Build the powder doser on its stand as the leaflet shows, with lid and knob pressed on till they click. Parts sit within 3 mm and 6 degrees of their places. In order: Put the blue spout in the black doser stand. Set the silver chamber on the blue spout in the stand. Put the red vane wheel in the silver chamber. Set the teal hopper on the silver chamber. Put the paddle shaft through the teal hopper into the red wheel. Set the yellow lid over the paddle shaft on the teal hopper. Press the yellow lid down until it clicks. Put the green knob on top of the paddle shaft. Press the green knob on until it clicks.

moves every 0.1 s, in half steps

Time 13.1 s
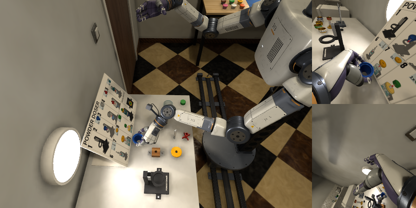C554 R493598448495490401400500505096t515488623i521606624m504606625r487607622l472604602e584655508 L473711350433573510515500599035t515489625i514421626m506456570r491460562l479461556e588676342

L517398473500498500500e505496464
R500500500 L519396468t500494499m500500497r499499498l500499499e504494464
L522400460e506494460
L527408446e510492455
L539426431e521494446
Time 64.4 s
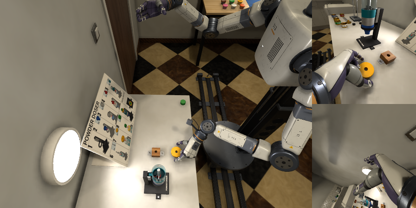C554 R493598448495490401400500505096t515488623i521606624m504606625r487607622l472604602e584655508 L524729338441580512521500598053t515500625i515407625m506457574r490460566l479461560e629681316

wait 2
Lt500496500i500505500
hold
Lt500496500i500505500
Lt500496500i500505500
Lt500496500i500505500
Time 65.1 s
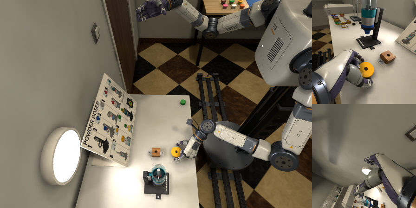C554 R493598448495490401400500505096t515488623i521606624m504606625r487607622l472604602e584655508 L524729338442580512521500598045t515495625i515413625m506457574r490460566l479461560e629681316

Lt500496500i500505500
Lt500496500i500505500
Li500505500
Lt500497500i500505500
Lt500501500i500501500
Lt500497500i500504500l500500499
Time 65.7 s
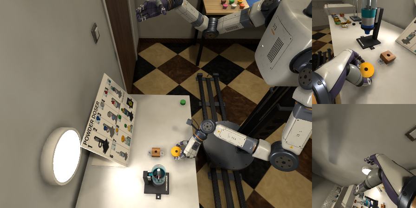C554 R493598448495490401400500505096t515488623i521606624m504606625r487607622l472604602e584655508 L524729338442580512521500598038t515491625i515420625m506457574r490460566l479461560e629681316

Lt501493500i501507500m500500497r500500497l501500497
L500488500
L500468498t501491499i501507499m500500497r500500497l501500497e495494487
L496442496m500500497r500500497l501500497e492490479
L493420489m500500497e486486477
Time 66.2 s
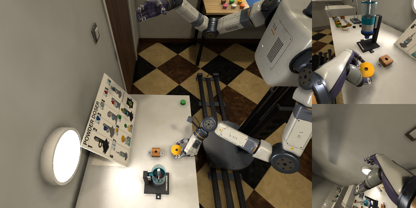C554 R493598448495490401400500505096t515488623i521606624m504606625r487607622l472604602e584655508 L524720338442580512521500598036t515490624i515421625m507456569r490460561l479461555e628680313

L488406483500498500500i500508499m500500497r500500497l500499498e482484476
L486400477e476484478
L483400472500496500500t500493500m500500497r500499498l500499498e472482477
L481400470e466480479
L475404463500498500500e462478478
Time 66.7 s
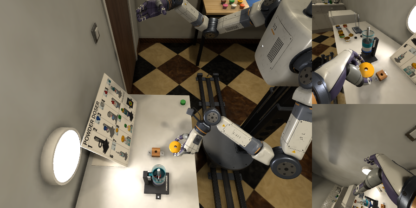C554 R493598448495490401400500505096t515488623i521606624m504606625r487607622l472604602e584655508 L520694331441580511518500598036t515490624i515421625m507456565r490459559l479460553e622676307

L472410455500498500500t500492500m500499499r500499499l500499499e460476476
L465416444500496500500e460472476
L460424436e460468474
L457436429500496500500e464468474
L453444423e466468475
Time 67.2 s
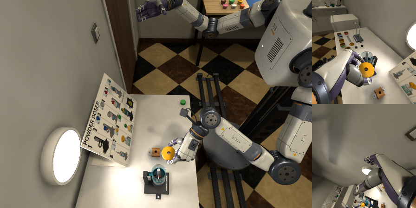C554 R493598448495490401400500505096t515488623i521606624m504606625r487607622l472604602e584655508 L510674315441580510515499599037t515490624i515421625m507455565r490459558l478459552e612668301

L451450423e468468479
L455456427500498500500e472470481
L465472442e479476488
L479500464
L492516483498498502500
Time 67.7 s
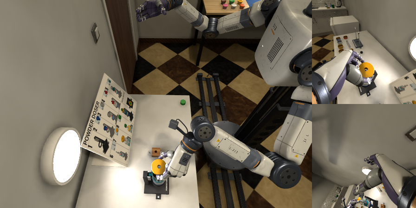C554 R493598448495490401400500505096t515488623i521606624m504606625r487607622l472604602e584655508 L501668300441580509514499599037t515490624i515421625m507455565r490459558l478459552e606662297

hold
hold
L500500502
hold
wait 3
L500504500
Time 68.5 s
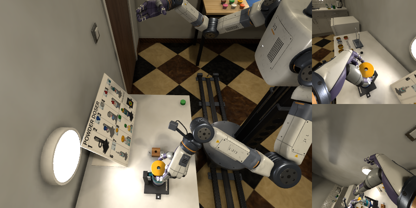C554 R493598448495490401400500505096t515488623i521606624m504606625r487607622l472604602e584655508 L500669300441580508514500599037t515490624i515421625m507455565r490459558l478459552e606662297

L500508498502500500500t499492500r499499499
L500512498
L502516498
L502520500
L500524500
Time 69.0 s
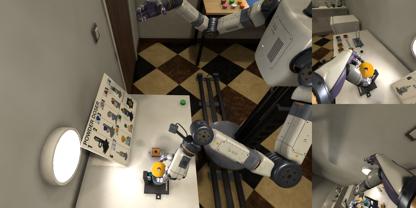C554 R493598448495490401400500505096t515488623i521606624m504606625r487607622l472604602e584655508 L501673299441580509514499599037t514490625i515421625m507455565r490458557l478459552e608663297

L498526500
L500528500
L500524500
L500518500
hold
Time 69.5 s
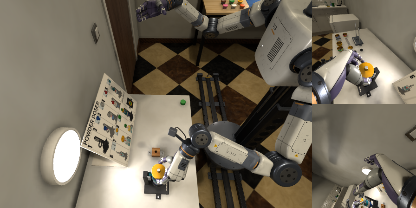C554 R493598448495490401400500505096t515488623i521606624m504606625r487607622l472604602e584655508 L500679299441580509514499599037t514490625i515421625m507455565r490458557l478459552e609665299

L500502500
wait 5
Lt500496500i500504500
Lt499500500i500501500
Lt500502500i500498500
Lt500504500i500496500
Lt500505500i500495500
Lt500503500i500494500m500500502r500501501l500500501
Lt500499500m500501505r500500502
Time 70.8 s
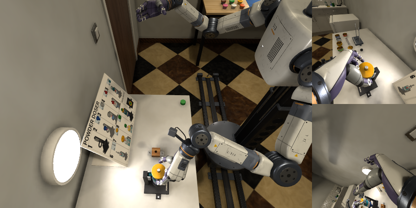C554 R493598448495490401400500505096t515488623i521606624m504606625r487607622l472604602e584655508 L500679299441580509514499599045t514495625i514414625m507456566r490458558l478459552e609665299

Lt501498500m500501507r500501506l501502506
L498494500m500500506l501502505
L498482500498500496500m500500504r500500504l500500503
L498476500499500490500r500500502l500500502e479484492
L498482502497500486500m500500501r500500502
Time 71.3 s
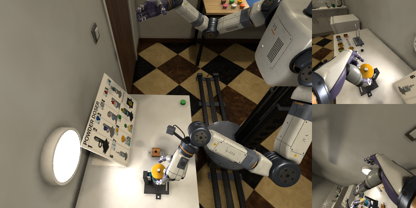C554 R493598448495490401400500505096t515488623i521606624m504606625r487607622l472604602e584655508 L500676299444583508514499599043t515493625i514413625m506457573r490459564l478460558e607664298

L498490502498500482500m500500501
L498492502498500480500r500501501l501500501
L498492502498500482500r500501501
L498494502497500486500
L498496502499500490500
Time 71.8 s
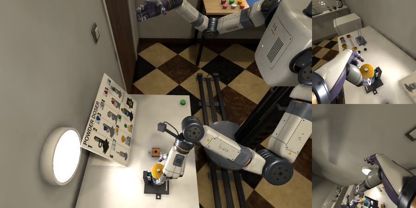C554 R493598448495490401400500505096t515488623i521606624m504606625r487607622l472604602e584655508 L500674300457590506513500599043t515493625i514413625m506456574r490460566l479461559e600661299

hold
hold
hold
Lt500490500i501512500
hold
Lt500491500i500512500
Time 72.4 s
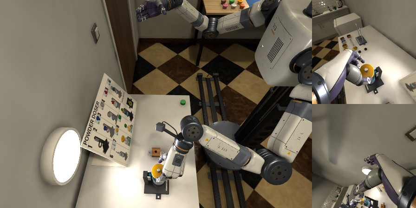C554 R493598448495490401400500505096t515488623i521606624m504606625r487607622l472604602e584655508 L500674300458591506513499599032t515486625i515422625m506456574r490460566l479461559e598660299

Lt500492500i500505500
Lt500492500i500505500
Lt501496499i501508499
Lt502478494i503526493m500500498r500500498l500500498
Lt500492499i500507499m499500500r500500499l500501500
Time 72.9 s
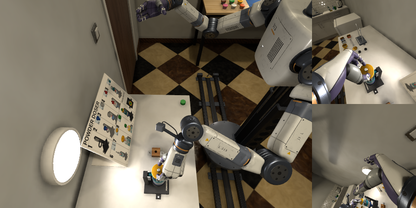C554 R493598448495490401400500505096t515488623i521606624m504606625r487607622l472604602e584655508 L500674300458591506513499599011t516473623i516438624m507457574r490460565l479461559e598660299

L500506500t499503501i499492502m500500501r500500501l500500501
L500516500t499511503i498484504
L500522500
L500522500t500503500i500498500
L500528500i500498500
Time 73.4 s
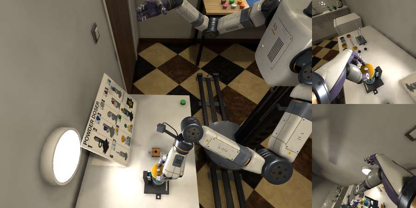C554 R493598448495490401400499505096t515488623i521606624m504606625r487607622l472604602e584655508 L500676300457590506513500599015t516474624i516432625m507456575r490460566l479461560e599661300

L498536500t499503500i499498500
L498538500
Li498497500
Lt497504501
Lt496504501
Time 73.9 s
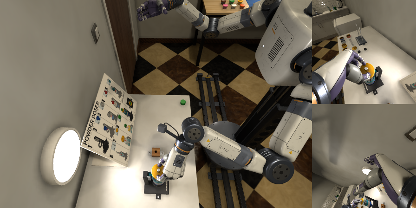C554 R494598448495490401400499505096t515488623i521606624m504606625r487607622l472604602e584655508 L501676300456590506513500599016t517475624i516431625m507456575r490460566l479461560e600661300

Lt497498500i499502500m500500499r500500499l500500499
L496530500t497499500i499501500
L496520500t497503500i499497500
L496510502t497507501i499494501l501500500
L498498502t498508501i499492501m500500501r500500501
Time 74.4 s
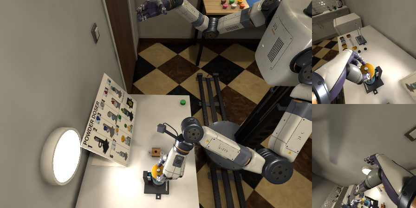C554 R493598448495490401400500505096t515488623i521606624m504606625r487607622l472604602e584655508 L500676300458590506513500599016t517475624i516431624m507456574r490460565l478461559e599661300

L500480504t498509501i499491501e493488493
L501458506500502500500t498507500i499493500
L511458529500504502500t499502500i500499500
L526484565500506504500
L535508594500510504500t500499500
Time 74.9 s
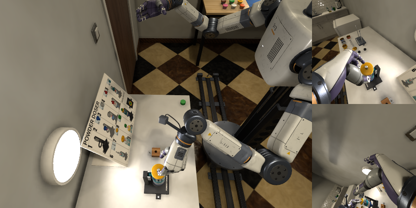C554 R493598448495490401400500505096t515488623i521606624m504606625r487607622l472604602e584655508 L503670306457590507516500599029t515484625i515423625m507456575r490460566l479461559e598661300

L538518602502510504500i500501500
L538522604502510504500e512530525
L538522604502512504500e509528527
L538522602502512504500e507528531
L538522604504512502500e504530539
